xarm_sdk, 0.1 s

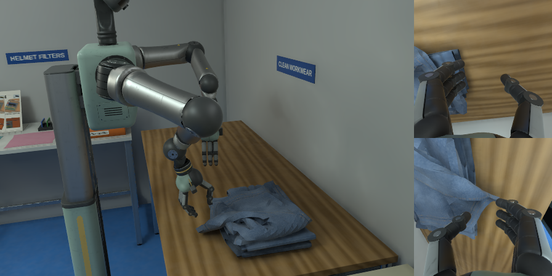R 307 -231 919, 33 3 -94, -94 -8 -33, 47, tips 0 -32 145, 23 32 147, 0 33 147, -23 32 147. L 412 58 973, 0 0 -100, 26 97 0, 67, tips 0 43 145, 23 -42 147, 0 -41 147, -23 -41 147. Base. Camera 100 -1385 1558, 19 93 -32, 97 -22 -5
right.set_servo_cartesian([306.6, -231.2, 919.2, -160.8, -0.2, -84.9])
right.set_gripper_position(318)
right.move_thumb(0.0, -32.2, 144.7)
right.move_index(23.0, 31.9, 146.8)
right.move_middle(0.0, 32.8, 146.5)
right.move_ring(-23.0, 31.9, 146.7)
left.set_servo_cartesian([412.2, 58.2, 973.5, 179.8, 0.1, 164.9])
left.set_gripper_position(451)
left.move_thumb(0.0, 43.2, 145.0)
left.move_index(23.0, -41.7, 146.8)
left.move_middle(0.0, -41.5, 146.5)
left.move_ring(-23.0, -41.4, 146.5)
base.move(0.0, 0.0, 0.0)

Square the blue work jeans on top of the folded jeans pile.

right.set_servo_cartesian([291.0, -228.5, 904.7, -159.3, 0.2, -84.9])
right.set_gripper_position(312)
right.move_thumb(0.0, -33.0, 144.6)
right.move_index(23.0, 31.1, 146.8)
right.move_middle(0.0, 31.6, 146.5)
right.move_ring(-23.0, 31.1, 146.7)
left.set_servo_cartesian([401.3, 58.5, 966.8, 179.8, 0.0, 169.9])
left.move_thumb(0.0, 43.3, 145.0)
left.move_index(23.0, -41.1, 146.8)
left.move_middle(0.0, -40.5, 146.5)
left.move_ring(-23.0, -40.5, 146.5)
base.move(0.0, 0.1, 0.0)
